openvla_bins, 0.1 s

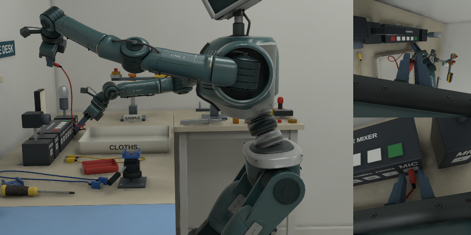R -411 41 2101, -67 73 13, -1 -19 98, 24. L -426 -191 1717, -23 53 81, 18 -80 57, 11. Base. Camera 466, -2 -98 -18

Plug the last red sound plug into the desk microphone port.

130 123 127 128 128 128 55 128 128 128 128 128 128 0 128 128 128
